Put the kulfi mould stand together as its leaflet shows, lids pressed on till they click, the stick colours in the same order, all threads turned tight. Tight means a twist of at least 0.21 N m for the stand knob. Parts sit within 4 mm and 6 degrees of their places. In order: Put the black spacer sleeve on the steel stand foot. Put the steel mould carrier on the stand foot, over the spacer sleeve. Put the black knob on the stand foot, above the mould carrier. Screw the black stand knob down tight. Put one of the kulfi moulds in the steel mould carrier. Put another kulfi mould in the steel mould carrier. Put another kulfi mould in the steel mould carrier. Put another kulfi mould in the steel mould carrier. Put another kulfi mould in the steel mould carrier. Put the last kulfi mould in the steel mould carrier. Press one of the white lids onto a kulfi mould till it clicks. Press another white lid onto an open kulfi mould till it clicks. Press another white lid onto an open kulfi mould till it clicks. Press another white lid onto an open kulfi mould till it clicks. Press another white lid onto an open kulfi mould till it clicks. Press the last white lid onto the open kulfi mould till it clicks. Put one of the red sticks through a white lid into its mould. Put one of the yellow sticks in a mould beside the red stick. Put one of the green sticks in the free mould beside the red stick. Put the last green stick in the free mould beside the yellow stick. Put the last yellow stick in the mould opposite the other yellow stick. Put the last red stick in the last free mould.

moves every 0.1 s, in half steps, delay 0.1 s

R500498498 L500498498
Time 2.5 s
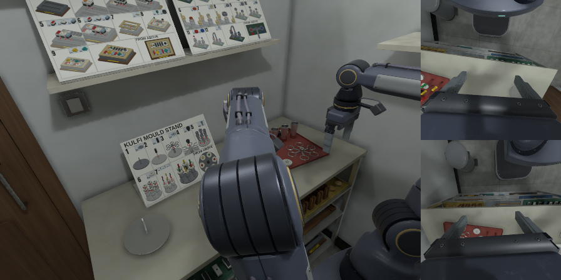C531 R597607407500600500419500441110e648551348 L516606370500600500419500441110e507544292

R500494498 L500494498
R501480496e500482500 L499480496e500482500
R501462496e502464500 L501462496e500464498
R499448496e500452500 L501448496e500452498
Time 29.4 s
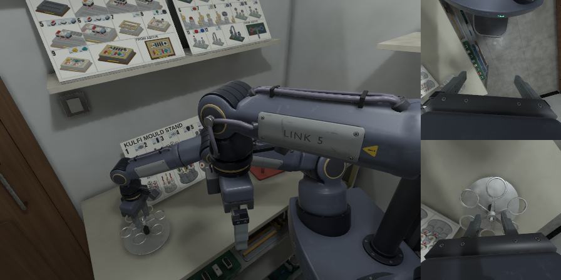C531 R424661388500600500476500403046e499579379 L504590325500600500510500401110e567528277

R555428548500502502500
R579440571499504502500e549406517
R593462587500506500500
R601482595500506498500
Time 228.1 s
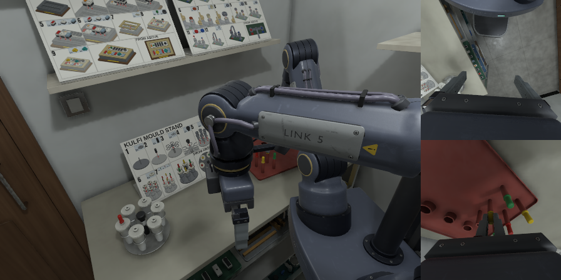C531 R560661484476597510461500408011e569539436 L504590325500600500510500401110e567528278

R501454498
R501416498
R493388498
R458390488
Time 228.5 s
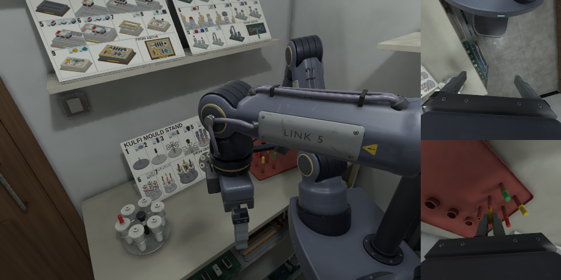C531 R560652484476597510461500408011e570535429 L504590325500600500510500401110e567528277

R417416479
R382448471
R364472467
R359488462500502502500
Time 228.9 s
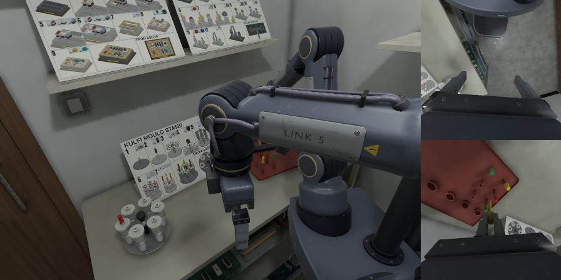C531 R545635481477597510461500408011e575529416 L504590325500600500510500401110e567528278

R363494461
R364494457
R367494454
R368494448
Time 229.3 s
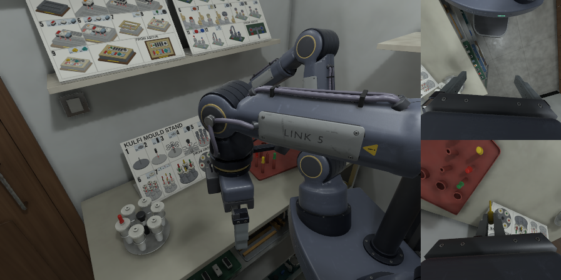C531 R516633473477597510461500408011e573530420 L504590325500600500510500401110e567528278

R367494442e454524538
R372494440
R378494437
R378492429
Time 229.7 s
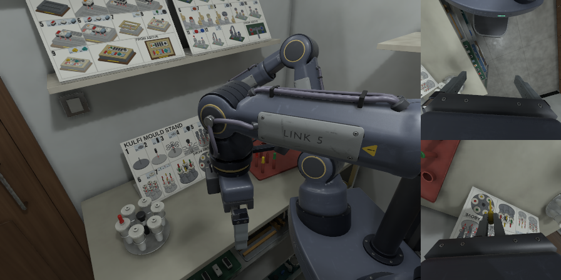C531 R489632462477597510460500408011e563535427 L504590325500600500510500401110e567528278

R378492421
R384494419
R384494413
R391494409
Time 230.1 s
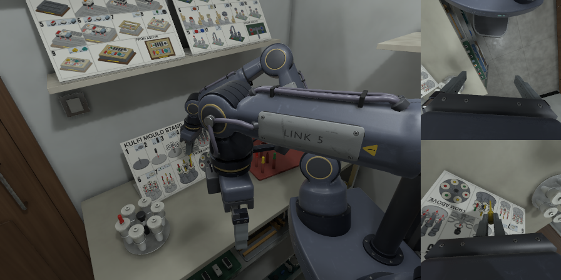C531 R464631447477597510460500408011e547541429 L504590325500600500510500401110e567528277

R392494403
R395494400
R400494401
R403494396
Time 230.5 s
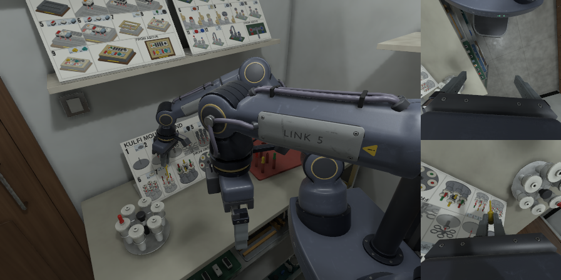C531 R441631428477597510460500408011e529548423 L504590325500600500510500401110e567528277

R404494394
R409494395
R414494401
R434494423
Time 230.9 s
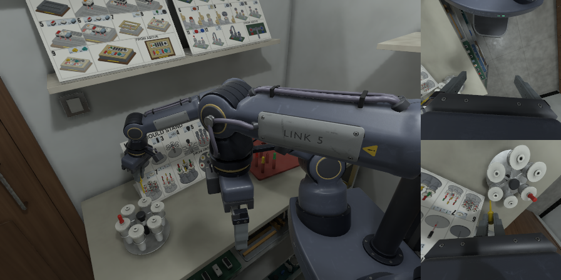C531 R421630407477597510460500408011e512560410 L504590325500600500510500401110e567528277

R459496450
R482496476
hold
hold
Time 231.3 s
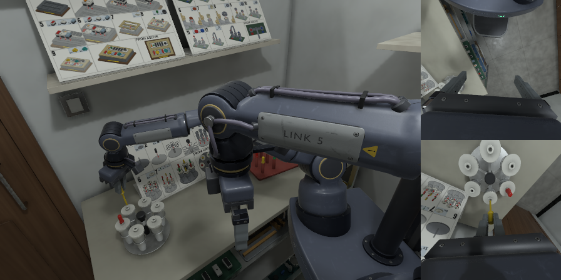C531 R411629395476597510460500408011e503570399 L504590325500600500510500401110e567528277

R502498501
R502500500
R500508502500500502500
R499518502501498504500
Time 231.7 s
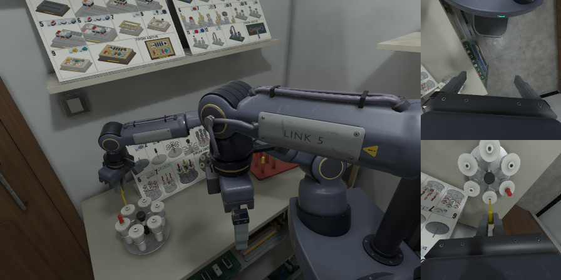C531 R411629395476597510460500408011e503570399 L504590325500600500510500401110e567528277

R501522504
R502522501500500502500
R502532500e494512510
R502548500
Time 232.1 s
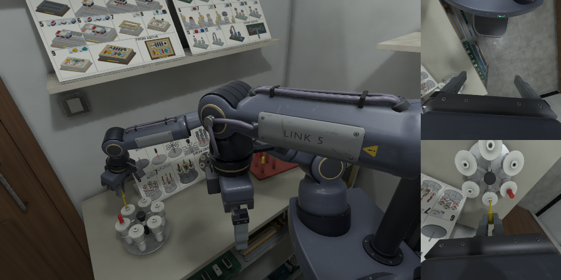C531 R410634395474596511461500408011e503570400 L504590325500600500510500401110e567528277

R502556500
R504558499
R504542499
R504526499
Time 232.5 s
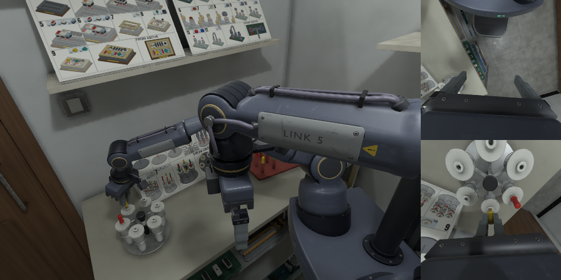C531 R410646395474596511461500408011e501574402 L504590325500600500510500401110e567528277

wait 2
R502498500
hold
R501498498500500500513
hold
